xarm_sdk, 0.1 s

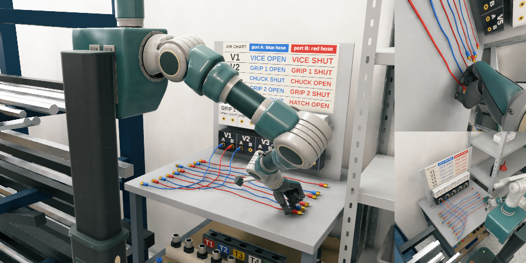R 410 -340 0, 4 -47 -88, 100 9 -1, 0, tips 18 37 106, 19 56 108, 7 43 74, -10 40 66, -22 39 59. Base. Camera -651 -736 562, 78 57 -26, 59 -81 0
arm.set_servo_cartesian([410.3, -339.6, -0.3, -179.4, 28.1, 95.6])
arm.set_gripper_position(0)
arm.move_thumb(17.5, 37.0, 106.4)
arm.move_index(18.6, 55.8, 107.7)
arm.move_middle(6.6, 43.2, 73.7)
arm.move_ring(-9.9, 39.9, 65.8)
arm.move_little(-21.7, 39.2, 59.2)
base.move(0.0, 0.0, 0.0)

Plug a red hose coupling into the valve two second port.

arm.set_servo_cartesian([409.0, -339.7, -2.0, -179.2, 28.1, 95.7])
arm.set_gripper_position(4)
arm.move_thumb(17.5, 39.0, 106.4)
arm.move_index(19.6, 50.8, 107.7)
arm.move_middle(6.5, 43.3, 73.8)
arm.move_ring(-10.0, 40.0, 65.0)
arm.move_little(-21.4, 39.5, 58.5)
base.move(0.1, 0.0, 0.0)
